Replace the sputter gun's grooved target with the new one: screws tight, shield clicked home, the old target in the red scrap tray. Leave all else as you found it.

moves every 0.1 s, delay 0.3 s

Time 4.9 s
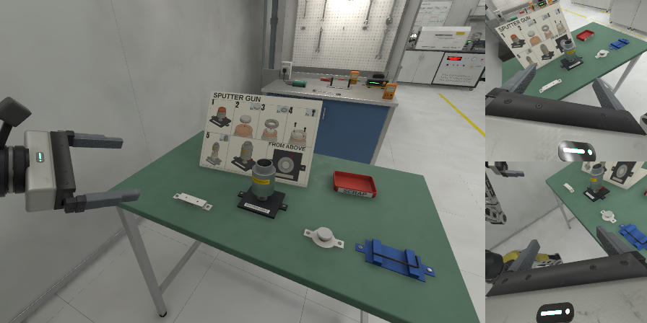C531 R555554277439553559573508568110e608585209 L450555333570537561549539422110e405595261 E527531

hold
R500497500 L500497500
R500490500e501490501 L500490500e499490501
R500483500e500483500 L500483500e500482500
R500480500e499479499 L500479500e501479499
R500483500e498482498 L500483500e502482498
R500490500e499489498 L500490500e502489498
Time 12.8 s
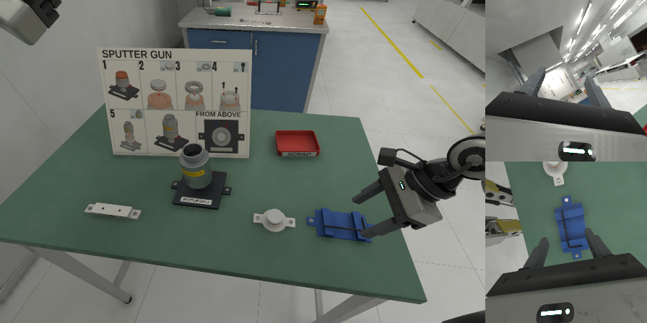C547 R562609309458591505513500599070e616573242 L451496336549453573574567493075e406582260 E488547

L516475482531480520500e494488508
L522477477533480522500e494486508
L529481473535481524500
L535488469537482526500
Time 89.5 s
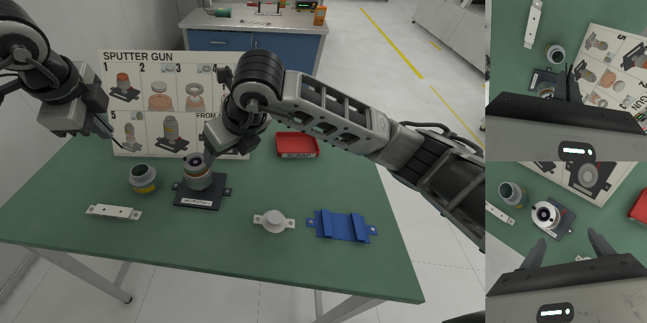C547 R488587335474591532578500563080e571565309 L431574336496593535493464593004e386534266 E488547

R495501500500499501500
hold
hold
R498507503500500500494
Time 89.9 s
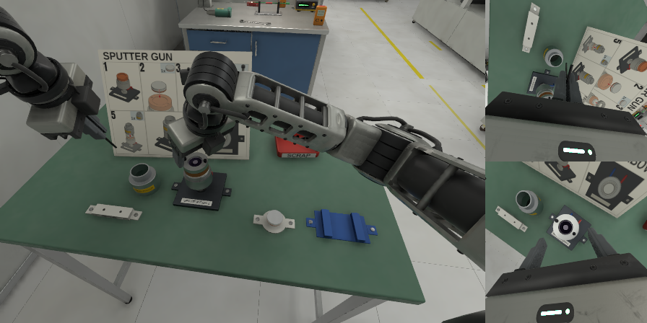C547 R475588336473591532576499565080e557564311 L429574336496593537493463593004e384534263 E488547

R495514506
R494519507
R494519506
R494518506
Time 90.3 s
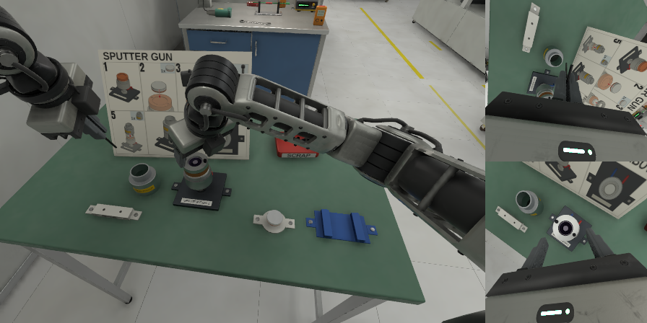C547 R475590337473591532576500565074e557564311 L429574336496593537493463593004e383534263 E488547

R495515505
R498509503
R499503501
hold
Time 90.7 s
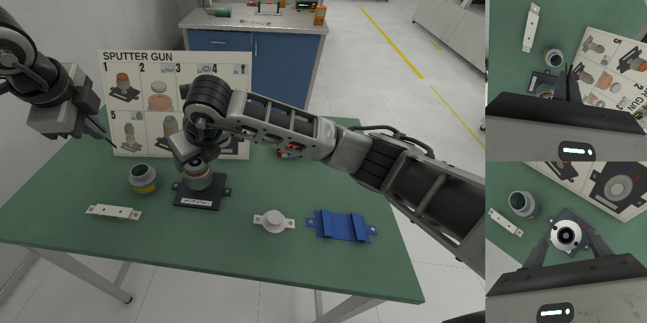C547 R472598339473591532576500565074e556567310 L429574336496593537493463593004e383534263 E488547

hold
R500500500500500500460
R501499500500500500460
R500499500500500500460
R500499500500500500490
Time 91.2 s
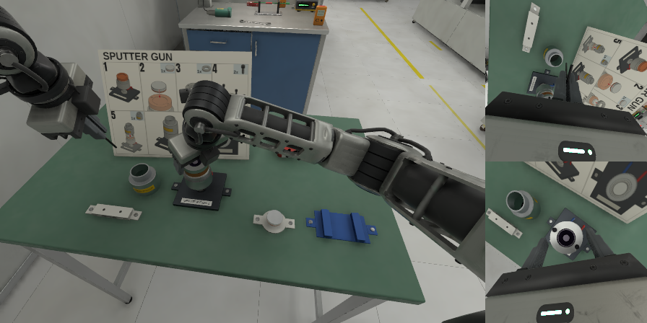C547 R472599340473591532576500565074e555568309 L429574336496593537493463593004e383534263 E488547

R500499500500500500490
R500500500500500500490
hold
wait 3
R500498500
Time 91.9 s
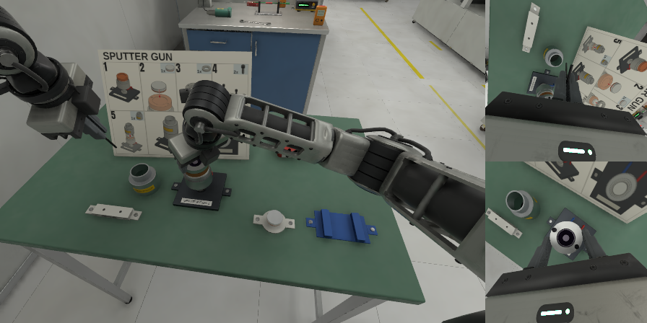C547 R472599340473591532576500565059e555568309 L429574336496593537493463593004e383534263 E488547

R500496500
R500494500
R500493500
R500493500
R500494500
R500494499
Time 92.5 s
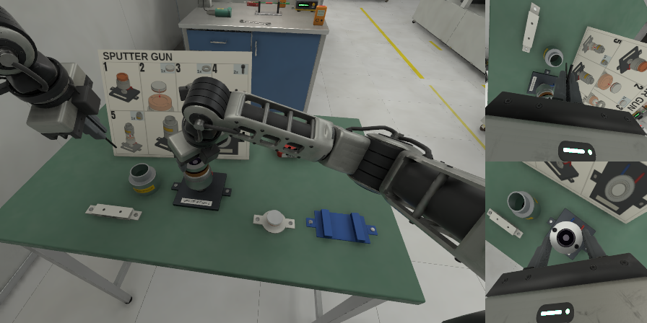C547 R472598340473591532576500565059e555567309 L429574336496593537493463593004e383534263 E488547

R500493499
R500495500
hold
hold
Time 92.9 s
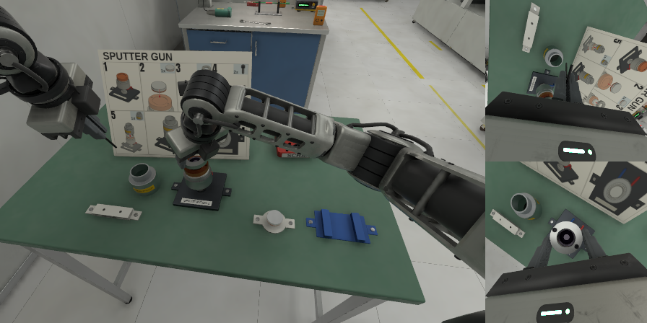C547 R472595340473591532576500565059e555566310 L429574336496593537493463593004e383534263 E488547

R500499500
hold
R508499500
R522498501
R539498502
R551498501
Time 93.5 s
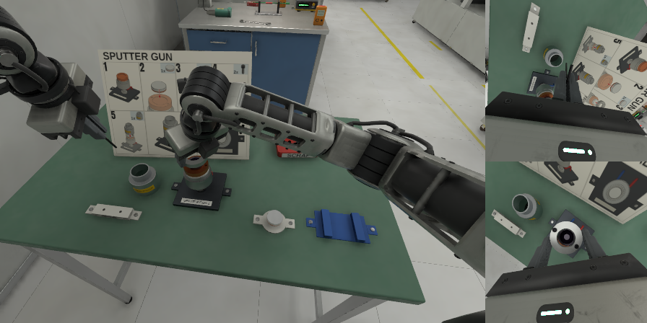C547 R472594340473591532576500565059e555565310 L429574336496593537493463593004e383534263 E488547

R555506501 L500500499
R551520501
R542536501
R532547501
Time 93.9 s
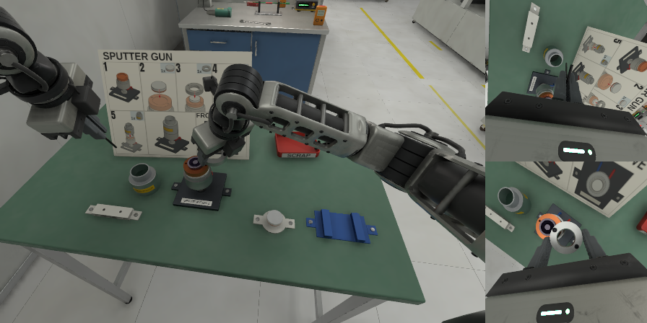C547 R487593340473591532576500565059e569566308 L429574336496593537493463593004e383534263 E488547

R521551501
R512548500
R506539499
R503526500
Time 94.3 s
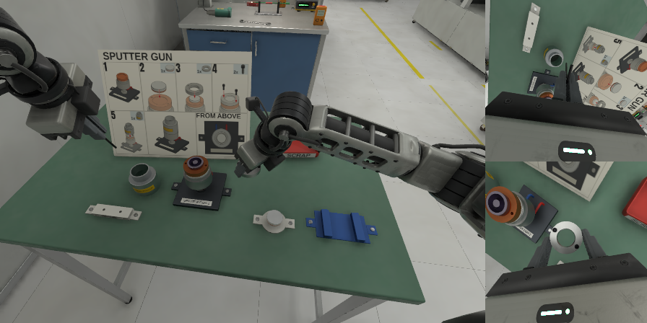C547 R505607341473591532576500565059e587569299 L429574336496593537493463593004e383534263 E488547

R500513500
R499504500
hold
hold
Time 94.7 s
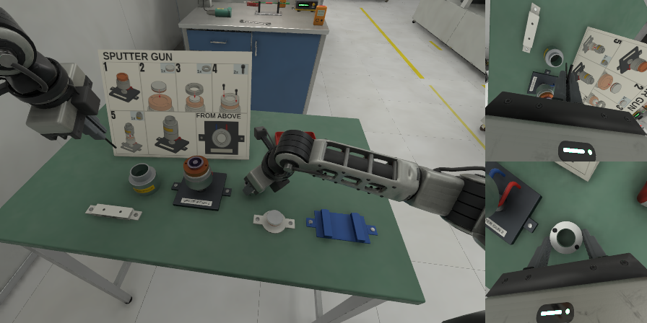C547 R508624341473591532576500565059e589574294 L429574336496593537493463593004e383534263 E488547

R501500500500500500517
hold
hold
R500500499
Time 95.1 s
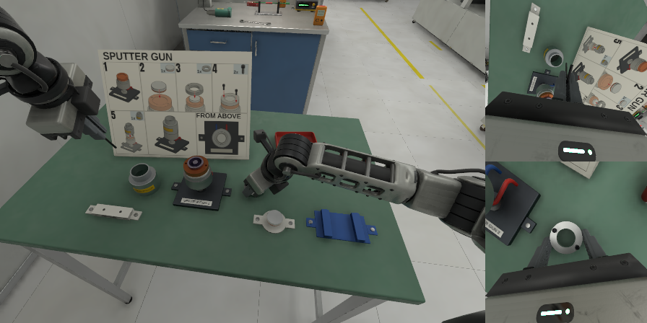C547 R508625341473591532576500565059e589575294 L429574336496593537493463593004e383534263 E488547

R500493499
R500481500
R500469501
R500462500
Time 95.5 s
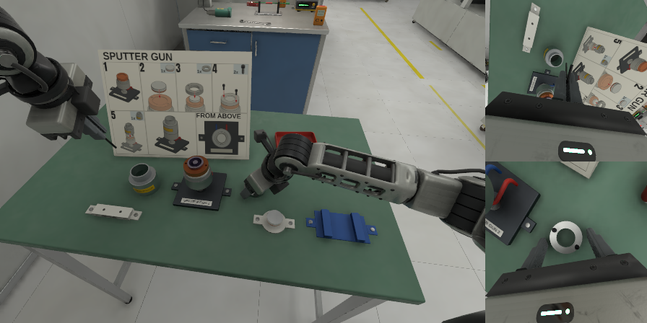C547 R508625341473591532576500565076e589574293 L429574336496593537493463593004e383534263 E488547

R494459499
R483458498
R470461496
R457467494
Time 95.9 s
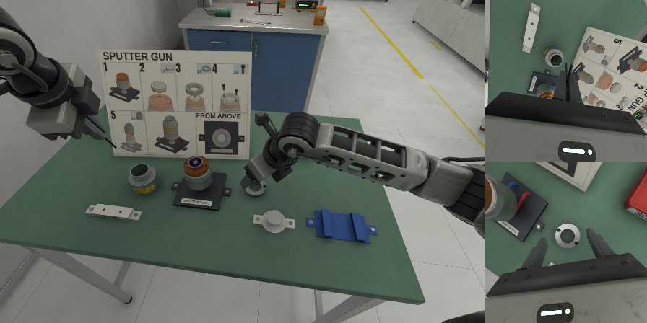C547 R508611341473591532576499565076e590571296 L429574336496593537493463593004e383534263 E488547

R450473493
R448477493
R454481493
R465486495499500500500
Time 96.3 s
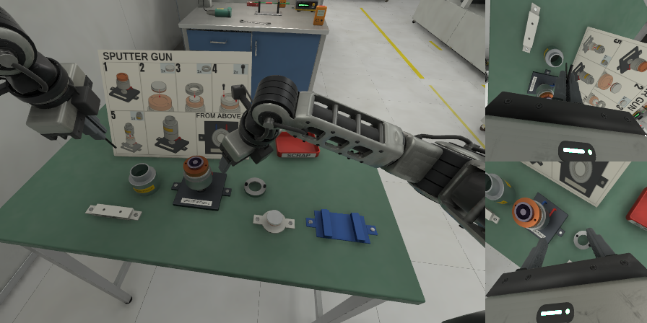C547 R494595339473591532576500565076e579567304 L429574336496593537493463593004e383534263 E488547

R479492497
R491497499
hold
R500500500
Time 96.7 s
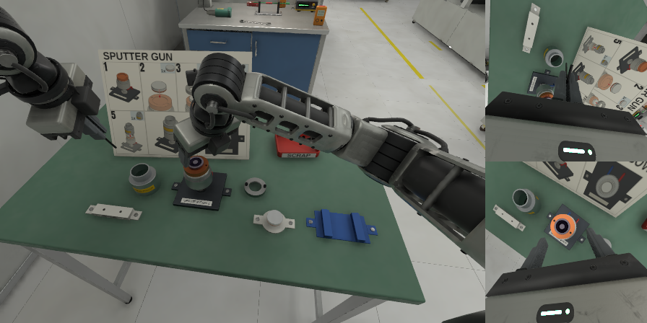C547 R476588336473591531576500565076e559564311 L429574336496593537493463593004e383534263 E488547

hold
R499504501500500500478
R497511504
R495517506
R493520506
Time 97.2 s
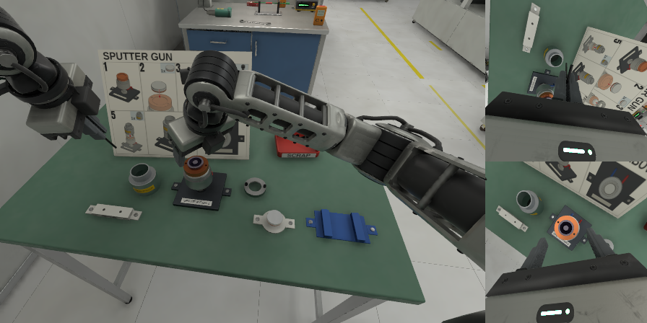C547 R475588336473591531576500565076e557564311 L429574336496593537493463593004e383534263 E488547

R494519506
R495517506
R496512504
R498506502
